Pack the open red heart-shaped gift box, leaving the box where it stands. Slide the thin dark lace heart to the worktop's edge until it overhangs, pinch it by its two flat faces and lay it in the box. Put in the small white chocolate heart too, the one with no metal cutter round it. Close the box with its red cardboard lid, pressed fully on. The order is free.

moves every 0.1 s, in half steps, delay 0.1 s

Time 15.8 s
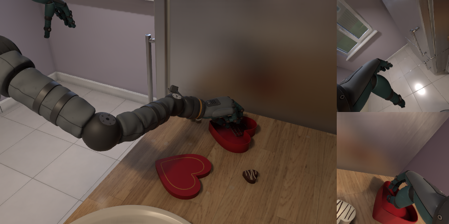C534 R552638440549586513583450524015t515531624i524562626m507561625r490540561l478539555e469593374 L411584498500600500455500411096t515512623i521394624m504394625r487393622l472396602e339549501

R493500496492500531500t500490500i500511500m500511500r500500502l500501503
R492500497492500528500m500509500r500500502
R491502499494500525500r500500502l500500502
R492502497495500518500r500500502l501500501
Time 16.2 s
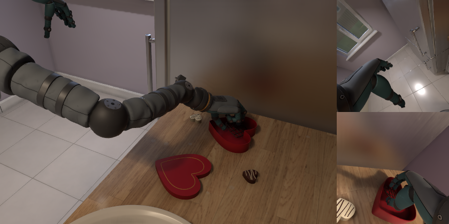C534 R551639440531595508591468526033t515523624i524571625m507571625r490540563l478540558e472589376 L411584498500600500455500411096t515512623i521394624m504394625r487393622l472396602e339549501

R494500498498500511500r500500502l501500501
hold
Rl500499501
hold
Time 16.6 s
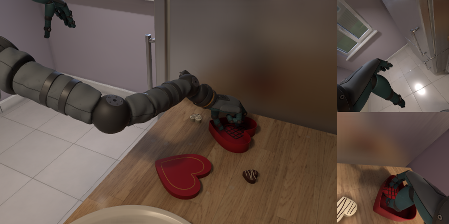C534 R550640440522597506594478526036t515522624i524572625m507573625r490540566l479540559e472589378 L411584498500600500455500411096t515512623i521394624m504394625r487393622l472396602e339549501

R495496497
R490484496
R484470495
R477458492
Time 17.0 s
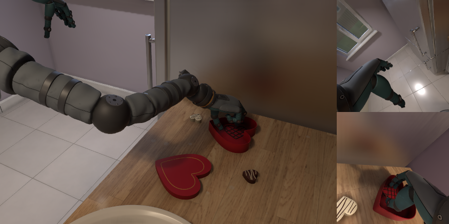C534 R549638439522597506594477526036t515522624i524572625m507573625r490540566l479539560e473586376 L411584498500600500455500411096t515512623i521394624m504394625r487393622l472396602e339549501

R472452492
R477458492
R483472494
R490484496
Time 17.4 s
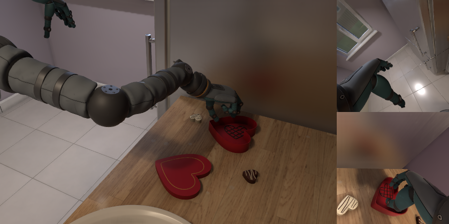C534 R544629438522597506594477526036t515522624i524572625m507573625r490540566l479539560e473578372 L411584498500600500455500411096t515512623i521394624m504394625r487393622l472396602e339549501

hold
hold
hold
hold
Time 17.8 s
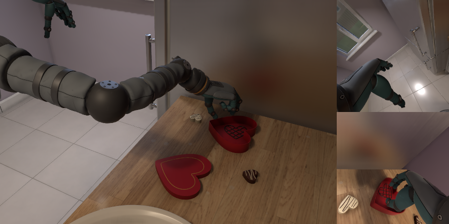C534 R544628438522597506594477526036t515522624i524572625m507573625r490540566l479539560e473577372 L411584498500600500455500411096t515512623i521394624m504394625r487393622l472396602e339549501

R495496497
hold
R495498497
hold
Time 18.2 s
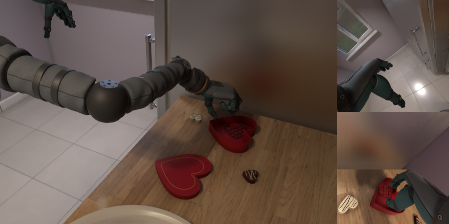C534 R544628438522597506594477526036t515522624i524572625m507573625r490540566l479539560e473577372 L411584498500600500455500411096t515512623i521394624m504394625r487393622l472396602e339549501

hold
R482496510493498503500t500497500i500503500m500502500
R467496526489496507500t500493500i500507500m500507500
R453496544484492511500
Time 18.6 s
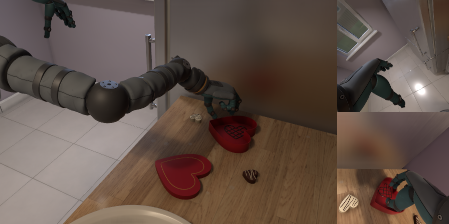C534 R542628440520598503594480528038t515520624i524574626m507574625r490540566l479539560e473580374 L411584497500600500455500411096t515512623i521394624m504394625r487393622l472396602e339549501

R441500555480490513500
R439512559480488513500
R442522554481490512500
R455522540485492509500
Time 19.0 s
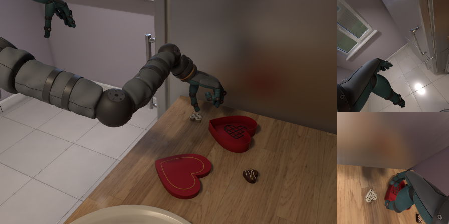C534 R531629450512599492593492536049t515515624i524579625m507579625r490540566l479539560e474588383 L411584498500600500455500410096t515512623i521394624m504394625r487393622l472396602e339549501

R470518526491496506500
R485510509495498504500
R493502500
hold
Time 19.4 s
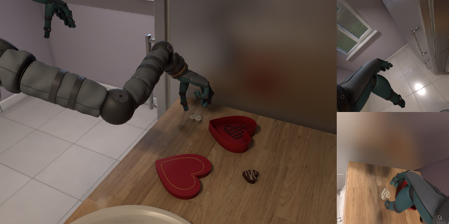C534 R524633457507598484592500540049t515515624i524579625m507579625r490540566l479539560e473592391 L411584498500600500455500411096t515512623i521394624m504394625r487393622l472396602e339549501

hold
hold
hold
R498500499
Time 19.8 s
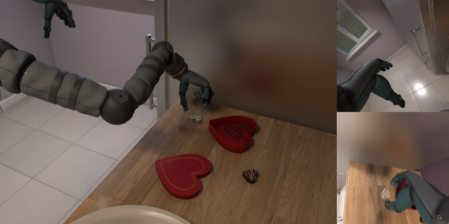C534 R524633456507598484592501540049t515515624i524579625m507579625r490540566l479539560e473592391 L411584498500600500455500411096t515512623i521394624m504394625r487393622l472396602e339549501

hold
hold
hold
R498512499e499500502
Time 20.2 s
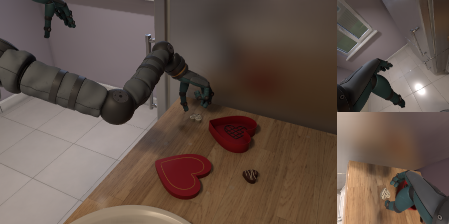C534 R524633457507598484592501540049t515515624i524579625m507579625r490540566l479539560e473592391 L411584498500600500455500411096t515512623i521394624m504394625r487393622l472396602e339549501

R499528497
R499534497
R498534496
R498524496
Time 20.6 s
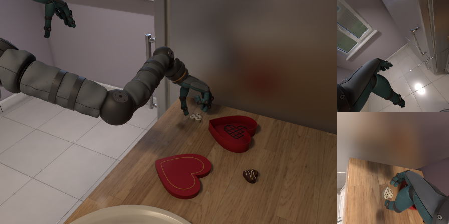C534 R525639456506598484592501540049t515515624i524579625m507579625r490540566l479539560e473594391 L411584498500600500455500411096t515512623i521394624m504394625r487393622l472396602e339549501

R498516496
hold
hold
Rt500504500i500497500m500497500
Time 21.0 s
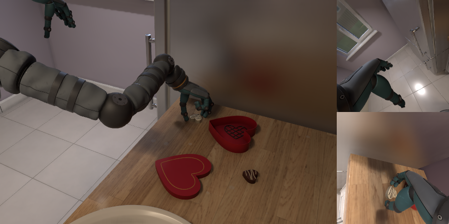C534 R525643456507598484592500540049t515515624i524579625m507579625r490540566l479539560e472595391 L411584498500600500455500411096t515512623i521394624m504394625r487393622l472396602e339549501

Rt500506500i500495500m500495500
Ri500495500m500495500
Rt500504500i500495500m500495500
Rt500504500i500495500m500495500
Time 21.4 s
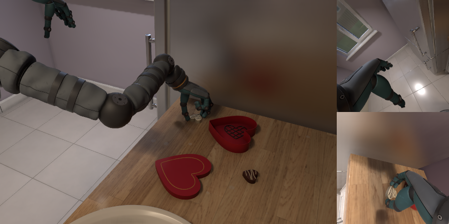C534 R525643456507598484592500540039t515520624i524575626m507575625r490540566l479539560e472595391 L411584498500600500455500411096t515512623i521394624m504394625r487393622l472396602e339549501

Ri500495500m500495500
Rt500504500i500494500m500495500
Rt500499500i500499500m500495500
Rt500504499i500498499m500499499
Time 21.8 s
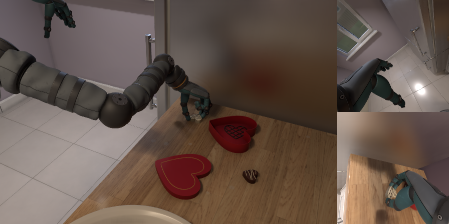C534 R525642456507598484592500540033t515521625i524571626m507569626r490540566l479539560e472595391 L411584498500600500455500411096t515512623i521394624m504394625r487393622l472396602e339549501

Rt501510498i500496499m499498499r500500498l500501498
Rt501514497i499495499m499497498r500500497l501500497
Rm500495499l501501497
Ri499493499r500500497l501501497
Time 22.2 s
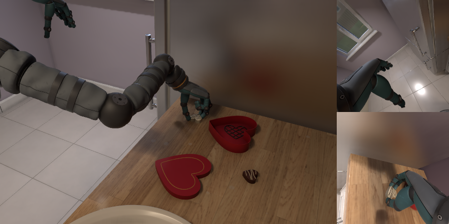C534 R525643456507598484592501540032t515523624i524571625m506569625r490540564l479539558e472595391 L411584498500600500455500411096t515512623i521394624m504394625r487393622l472396602e339549501

Rr500500497
Rm500494498l500500498
R496496500r500500497l500500498
R496480500499500497500
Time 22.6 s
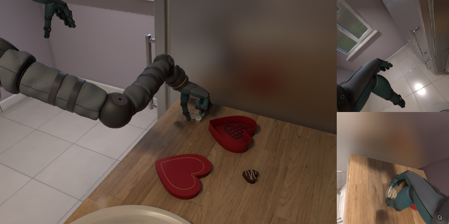C534 R525643456507598484592500540032t515523624i524570626m507569626r490540561l479540555e472595391 L411584498500600500455500411096t515512623i521394624m504394625r487393622l472396602e339549501

R496460502498498496500r500501497l500501498
R500440500492496490500
R506430494486492484500
R524450477483490482500r499501498l500501499
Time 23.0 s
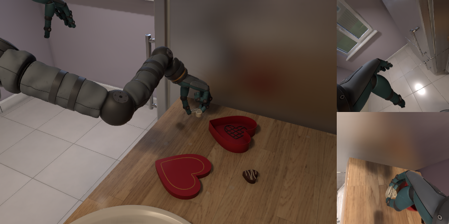C534 R525633456513597480590497542032t515523624i524570626m507569625r491541558l479541552e474591391 L411584498500600500455500411096t515512623i521394624m504394625r487393622l472396602e339549501

R543476458480488483500
R558492446482484484500
R563500441488484490500
R557504444501486503500
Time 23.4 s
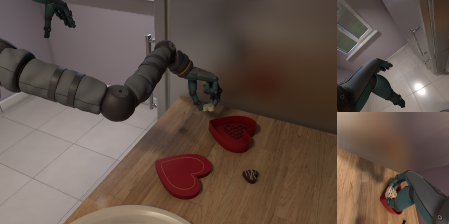C534 R537628447527591469585493553031t515523624i524570626m507569625r490542556l478542551e475587386 L411584498500600500455500411096t515512623i521394624m504394625r487393622l472396602e339549501

R549504453511486516500
R541502462518488521500
R532502468519492522500
R522502476514494519500
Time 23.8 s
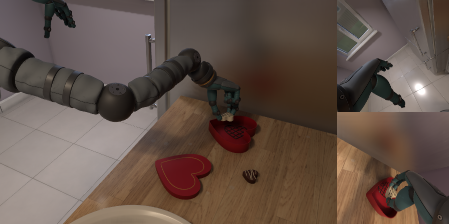C534 R547629438520595478580497559031t515523624i524570626m507569625r490542556l478542551e475583382 L411584498500600500455500411096t515512623i521394624m504394625r487393622l472396602e339549501

R514502485511494512500
R504500493
hold
hold
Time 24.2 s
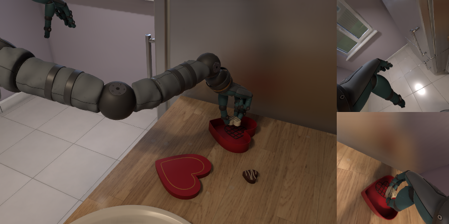C534 R551630435511599487578500562031t515523624i524570626m507569625r490542556l478542551e475583383 L411584498500600500455500411096t515512623i521394624m504394625r487393622l472396602e339549501

hold
hold
hold
R495498497
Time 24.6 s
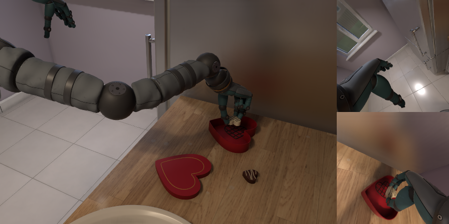C534 R551630435511598486578500562031t515523624i524570626m507569625r490542556l478542551e475583383 L411584498500600500455500411096t515512623i521394624m504394625r487393622l472396602e339549501

R493498496
hold
hold
hold
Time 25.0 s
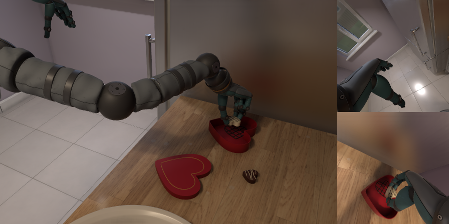C534 R551630434511598486578500562031t515523624i524570626m507569625r490542556l478542551e475583383 L411584498500600500455500411096t515512623i521394624m504394625r487393622l472396602e339549501

R497516498
R498534496
R499542494
R497540493
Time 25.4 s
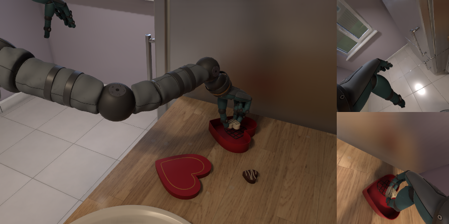C534 R551634434511598486578500562031t515523624i524570626m507569625r490542556l478542551e475585383 L411584498500600500455500411096t515512623i521394624m504394625r487393622l472396602e339549501

R495532497
R497518498t501508499i500495499m499496499r500501500
R497506498t500503500i500498500m500499500
R496500500t500499500i500501500m500501500r500499500
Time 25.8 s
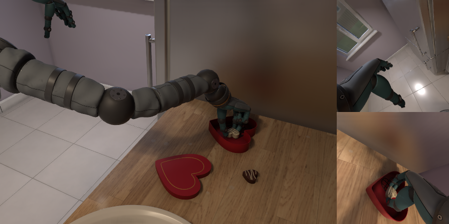C534 R551641434511598486578500562032t515523624i524570626m507569625r490542556l478542551e474587384 L411584498500600500455500411096t515512623i521394624m504394625r487393622l472396602e339549501

Ri500502500r500499500
Rt500499500i500502500m500502500
Rt500498500i500503500m500503500
Rt500496500i500504500m500504500
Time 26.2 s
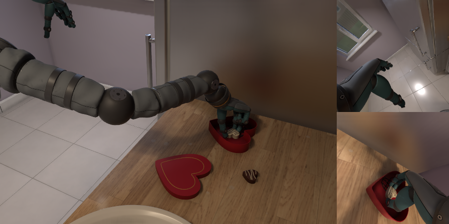C534 R551642434511598486578500562036t515521624i524572626m507571626r490541556l478542551e474587384 L411584498500600500455500411096t515512623i521394624m504394625r487393622l472396602e339549501

Rt500497500i500504500
Rt500499500m500502500
hold
Rm500501500r500500502l500499501
